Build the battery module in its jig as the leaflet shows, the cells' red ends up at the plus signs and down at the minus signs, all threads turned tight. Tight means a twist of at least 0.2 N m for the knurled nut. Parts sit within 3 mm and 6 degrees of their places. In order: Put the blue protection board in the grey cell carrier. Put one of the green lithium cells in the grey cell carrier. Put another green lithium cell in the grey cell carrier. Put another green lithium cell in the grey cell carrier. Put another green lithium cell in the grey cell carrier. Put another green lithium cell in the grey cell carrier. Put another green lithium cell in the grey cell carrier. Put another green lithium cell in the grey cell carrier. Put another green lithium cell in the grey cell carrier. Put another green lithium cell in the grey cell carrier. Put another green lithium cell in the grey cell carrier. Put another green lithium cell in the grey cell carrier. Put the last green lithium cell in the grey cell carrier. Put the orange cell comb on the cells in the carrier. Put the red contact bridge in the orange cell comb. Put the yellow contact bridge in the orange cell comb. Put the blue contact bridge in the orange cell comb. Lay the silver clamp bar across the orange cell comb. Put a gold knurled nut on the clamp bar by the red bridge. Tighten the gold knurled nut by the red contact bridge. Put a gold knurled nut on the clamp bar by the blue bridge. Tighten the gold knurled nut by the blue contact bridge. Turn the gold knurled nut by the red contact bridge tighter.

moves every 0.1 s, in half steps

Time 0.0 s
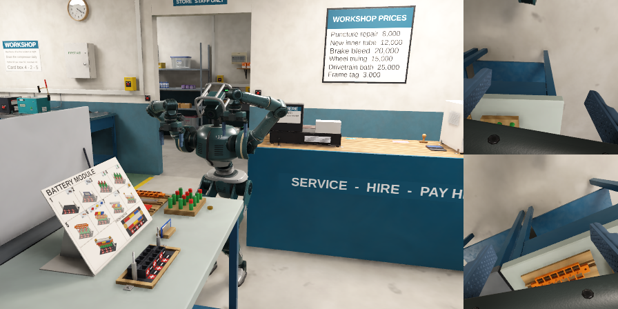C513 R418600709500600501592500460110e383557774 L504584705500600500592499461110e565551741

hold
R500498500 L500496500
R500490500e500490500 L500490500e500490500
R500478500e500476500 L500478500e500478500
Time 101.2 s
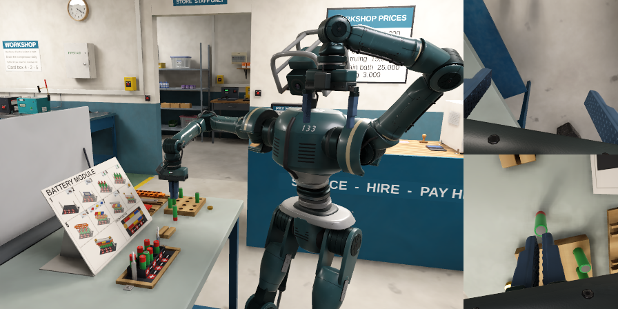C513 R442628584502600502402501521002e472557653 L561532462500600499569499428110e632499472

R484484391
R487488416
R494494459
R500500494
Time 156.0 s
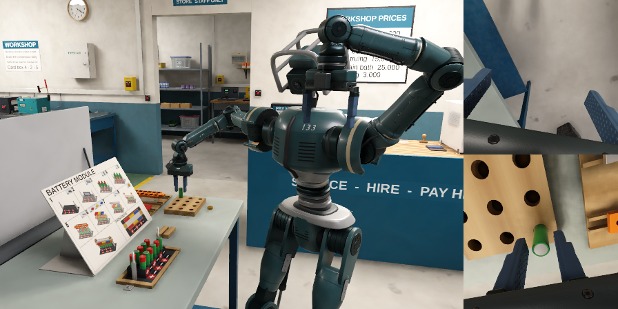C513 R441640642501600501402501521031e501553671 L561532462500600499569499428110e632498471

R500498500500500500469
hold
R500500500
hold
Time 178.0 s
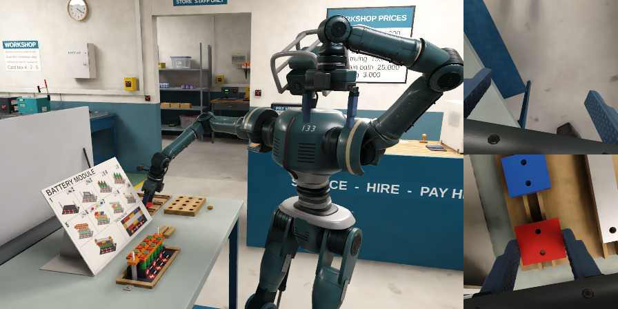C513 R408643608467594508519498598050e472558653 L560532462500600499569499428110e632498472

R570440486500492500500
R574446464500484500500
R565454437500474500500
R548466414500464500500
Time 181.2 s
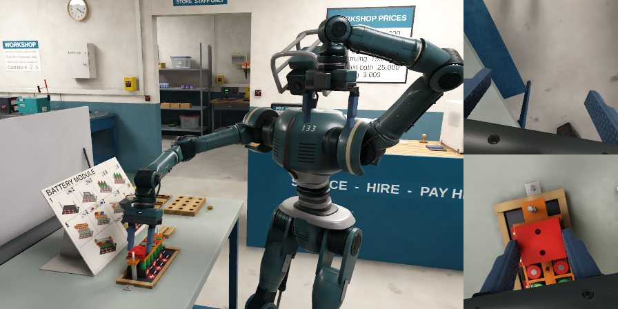C513 R432635490494594467402501521050e454574580 L561532462500600499569499428110e632498472

hold
hold
R500502500500500500510
R500502500500500500508
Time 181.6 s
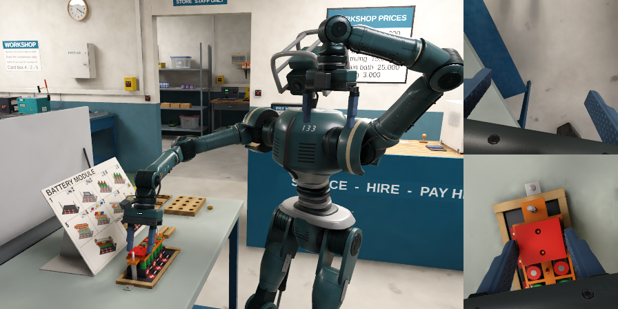C513 R432636490493594467402500521059e454574580 L561532462500600499569499428110e632498472

hold
hold
R501490503
R501476503
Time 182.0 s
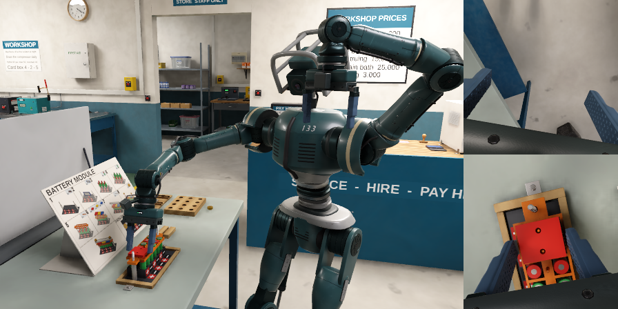C513 R432635490493594467402500521058e454574580 L561532462500600499569499428110e632498472

R497466520500502500500
R490468548500506500500
R486474576500514500504
R482478596500522500500
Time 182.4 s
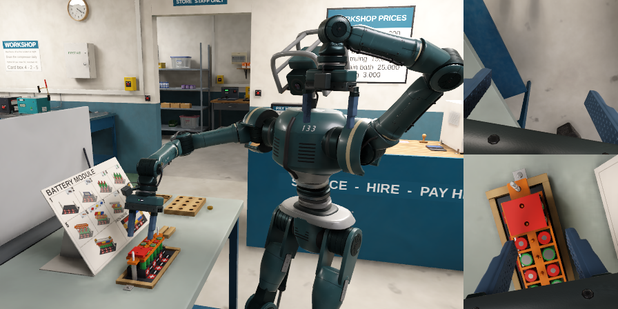C513 R430628502490594468404500528061e451571590 L561532462500600499569499428110e632498472

R481482606500530500500
R480486608500536500500
R480490608501538498500
R480490608501538498500
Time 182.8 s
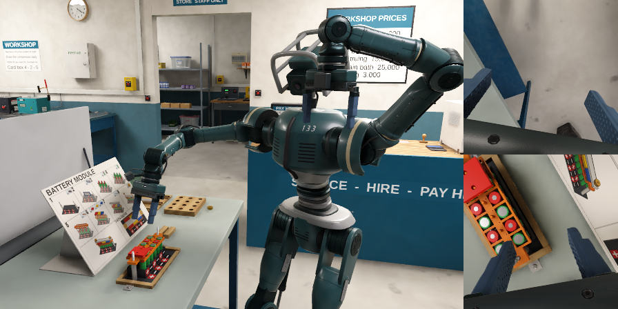C513 R425625525482594471415500553062e451568612 L561532462500600499569499428110e632498472

R480490608500538500500
R480488608500538500500
R482488609503538499500
R482490609503536499500
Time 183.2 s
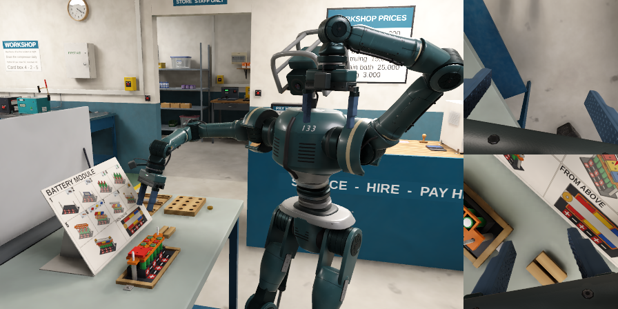C513 R422622549475594478433500575062e457565630 L561532462500600499569499428110e632498472

R480490608500536500500
R479488610500538500500
R481488611500538500500
R481490611500538500500
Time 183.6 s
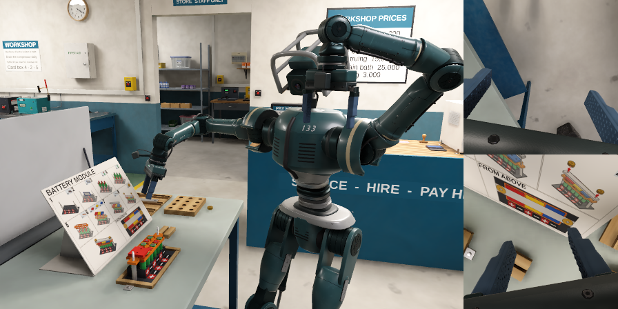C513 R417620573469594486457500590062e466560646 L561532462500600499569499428110e632498472

R479492610500538500500
R476494608503538499500
R469498608503538499500
R464502604500538500500
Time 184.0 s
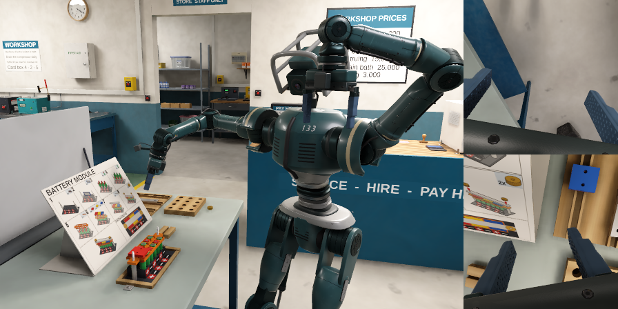C513 R411618596467594496484499599062e475555656 L561532462500600499569499428110e632498472

R455512601500538500500e522494521
R446522591500536500500e504506506
R431534574500534500500
R420546551502528501500
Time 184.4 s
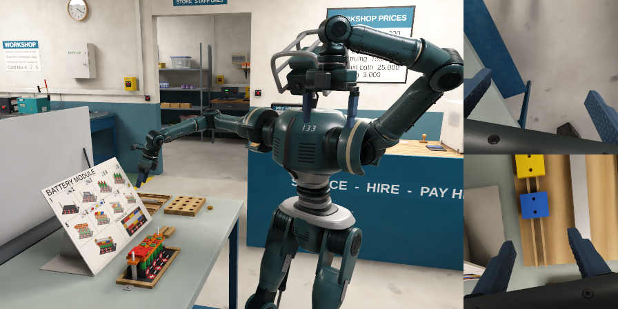C513 R399624615467594504511499599062e477555657 L561532462500600499569499428110e632498472

R411556530502520501500
R406558515500512500500
R404552504500506500500
R405542491
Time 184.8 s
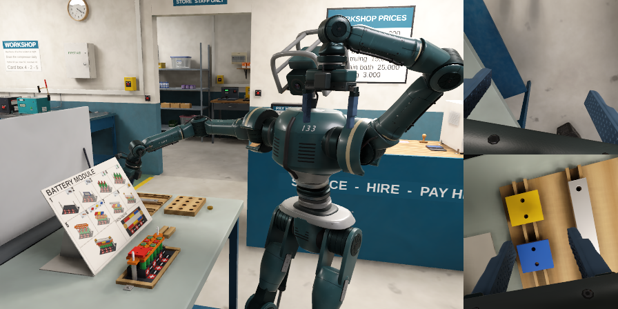C513 R379635618468594507519499598062e465562644 L561532462500600499569499428110e632498472

R420536484
R450536485
R476528491
R491514495
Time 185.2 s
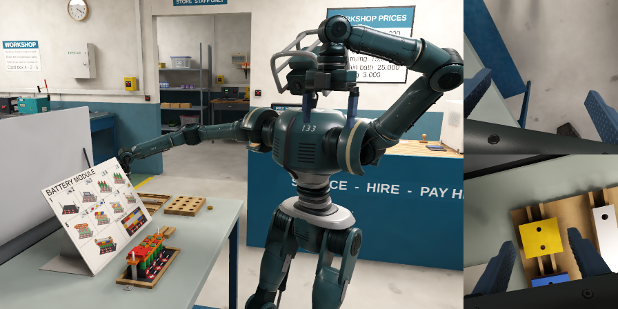C513 R369642616467594507519499598062e457568630 L561532462500600499569499428110e632498472

hold
hold
hold
hold
R501514498
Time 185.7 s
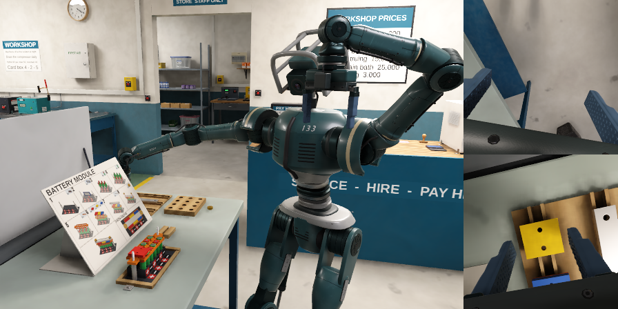C513 R369642616467594507519499598062e457569630 L561532462500600499569499428110e632498472

R501526498
R498528499
R500522500
R500512500
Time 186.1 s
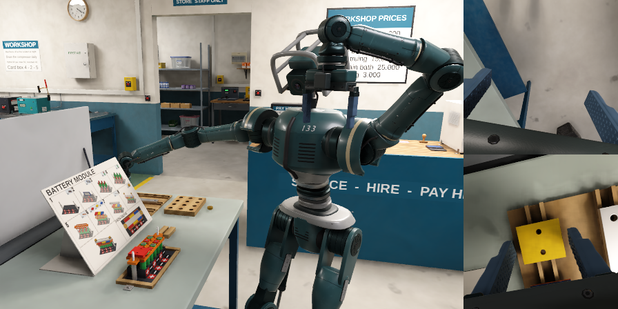C513 R369647616467594507519499598062e457571628 L561532462500600499569499428110e632498472

hold
R500500500
R500500500500500500460
R500500500500500500460
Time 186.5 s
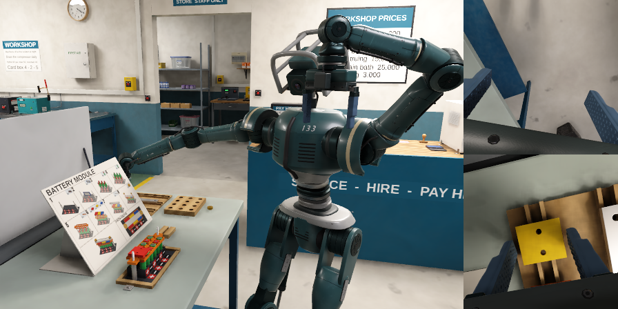C513 R369647616467594507518499598055e457571627 L561532462500600499569499428110e632498472

R500500500500500500460
R500500500500500500460
R500500500500500500490
R500500500500500500490
R500500500500500500490
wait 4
R507484503
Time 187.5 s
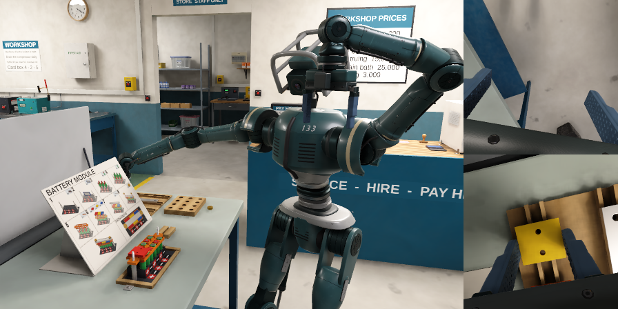C513 R369647616467594507518499598050e457571627 L561532462500600499569499428110e632498472

R519466505
R548462510
R579466511
R599466506
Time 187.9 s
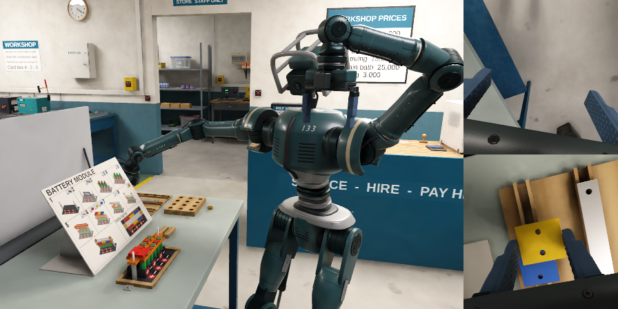C513 R382640618467594508519499598050e463564641 L561532462500600499569499428110e632498472

R605462495500498500500
R602458486501490498500
R598456478501480498500
R594458461499470497500
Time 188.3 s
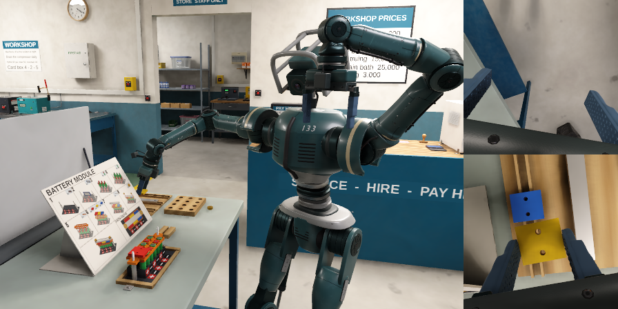C513 R403630614466594504509498600050e475556656 L561532462500600499569499428110e632498472

R585464445498464499500
R574472425500460500500e518498515
R562478410501458498500
R548482398501458498500
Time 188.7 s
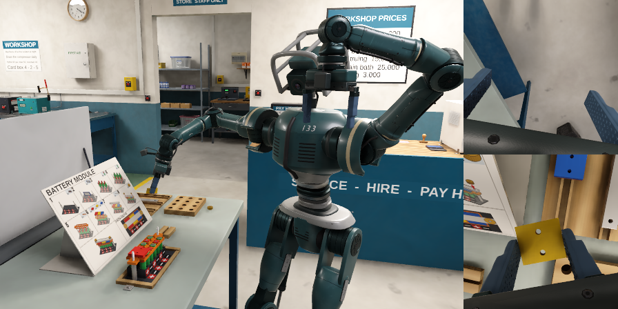C513 R418624597467594494479499598050e480554660 L561532462500600499569499428110e632498472

R538490395501458498500
R528494393498460499500
R524496392498460499500
R519498389500460500500
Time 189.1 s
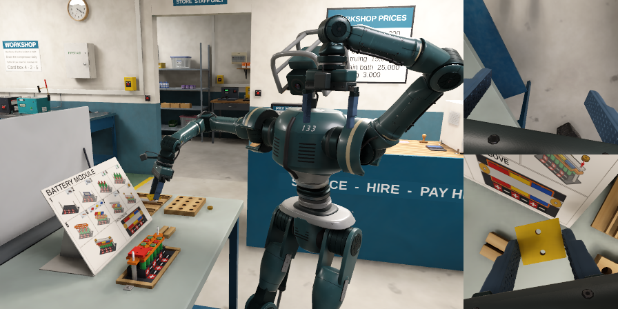C513 R424623574471594484451499587050e471558652 L561532462500600499569499428110e632498472

R514500390500460500500
R514500390500460500500
R516500391500460500500
R517500389500460500500
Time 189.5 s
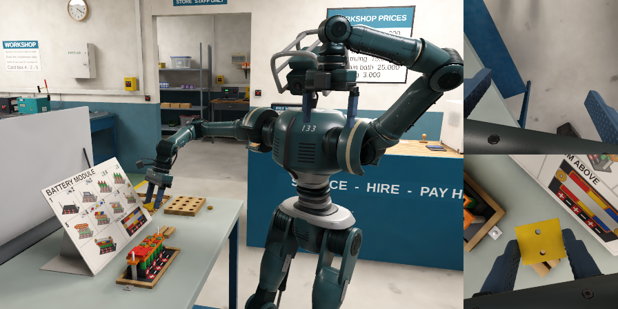C513 R427624550477595477427499568050e460564637 L561532462500600499569499428110e632498472

R514500390497460501500e462514419
R516500391498460499500
R516498391500458500500
R516502391500460500500
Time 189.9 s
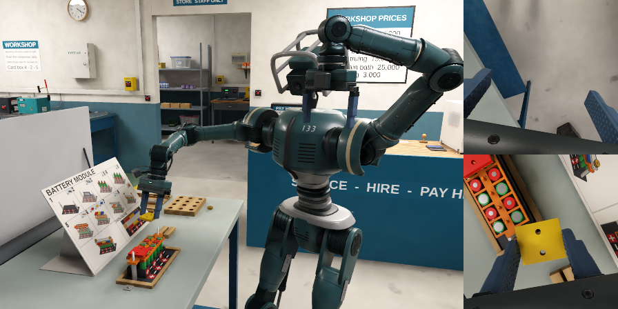C513 R431624526486595471409500543050e453567618 L561532462500600499569499428110e632499472

R516506392499462502500
R516514397499468502500
R513522404500476500500
R509530431498486499500
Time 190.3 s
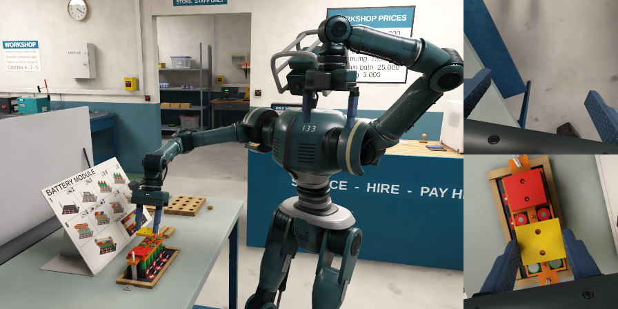C513 R434628504493595469402500522050e451571597 L561532462500600499569499428110e632499472

R506534462498494499500
R501522485
hold
hold
hold
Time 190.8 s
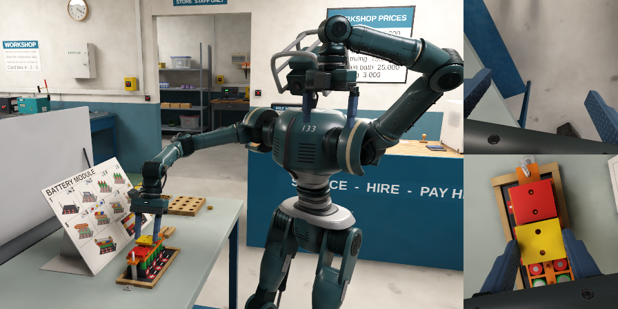C513 R434631501493594468402500521050e451573592 L561532462500600499569499428110e632499472

R499508502
R499518502
R499520502
R500516500
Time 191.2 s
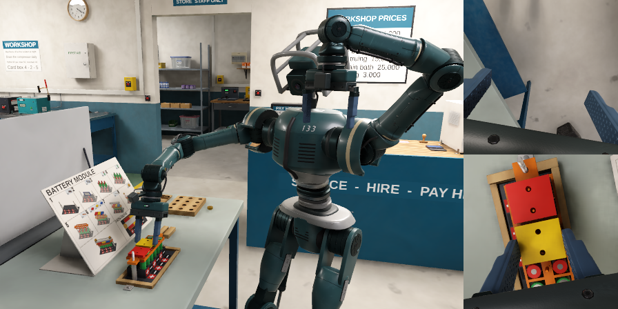C513 R434635502493594468402500521050e452574592 L561532462500600499569499428110e632499472

R500508500
hold
hold
R500502500500500500510
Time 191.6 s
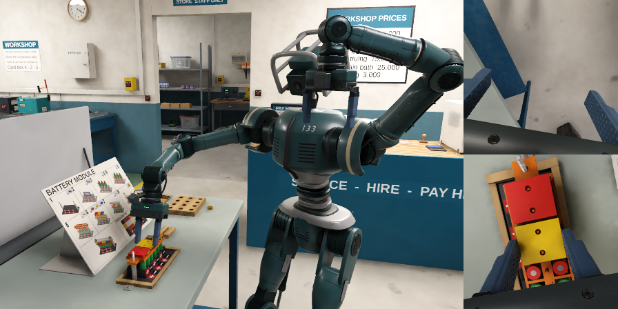C513 R434635501493594468402500521050e452575592 L561532462500600499569499428110e632499472

R500502500500500500508
hold
hold
R500496500
R499480502
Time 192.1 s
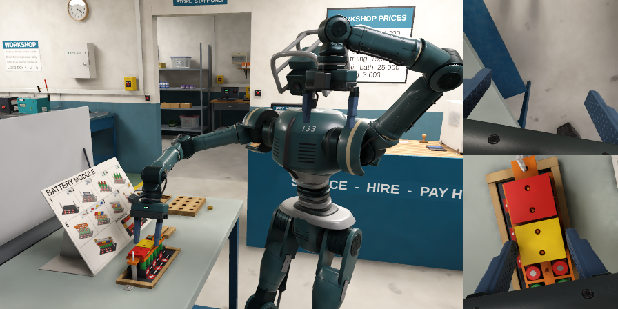C513 R434635502493594468402500521058e452575592 L561532462500600499569499428110e632499472

R499462508500502500504
R492454538502506501500
R486460570503514499500
R479472593505524498500
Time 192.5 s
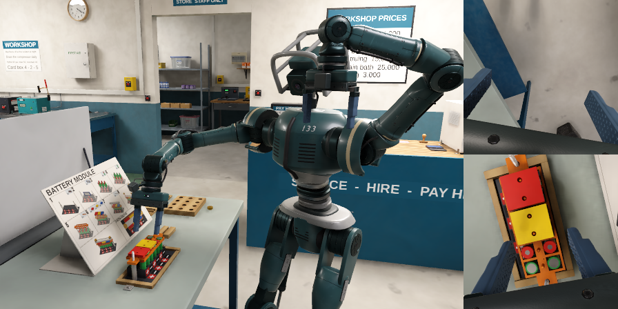C513 R433627509492595469403500526062e451571600 L561532462500600499569499428110e632499472

R478484603508534497500
R477492609508540497500e509478583
R479498612508542495500e513478578
R477498609508542495500
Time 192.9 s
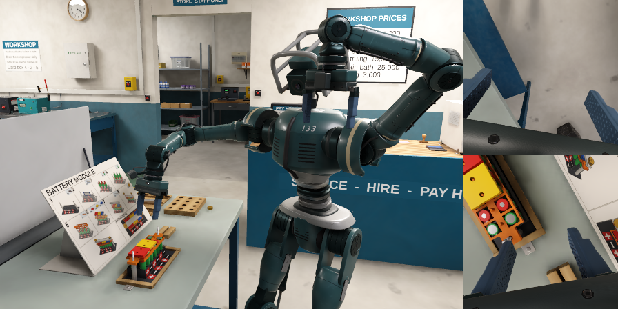C513 R428624532486596477414500552062e453567618 L561532462500600499569499428110e632499472

R477500609508542495500
R479500612509544493500
R479500610507544492500
R479500610507542492500
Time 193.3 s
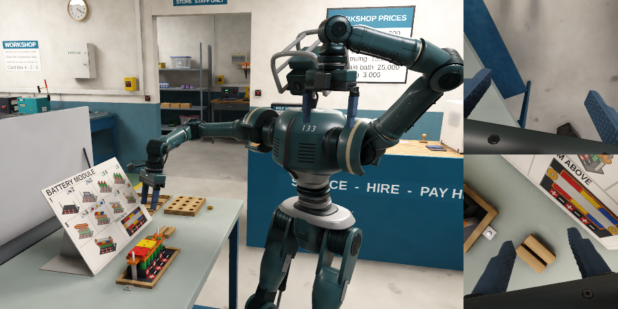C513 R423624556485598488436500577062e458564633 L561532462500600499569499428110e632499472

R480500608505542491500
R479500610505542491500
R479500610505542491500
R477500609504542491500
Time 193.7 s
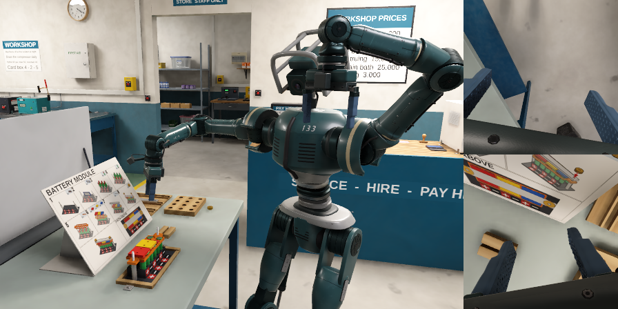C513 R419624580489599496463500593062e465560645 L561532462500600499569499428110e632499472

R476502607504542491500
R471506604504542491500
R466512599502542490500
R455520594502542490500
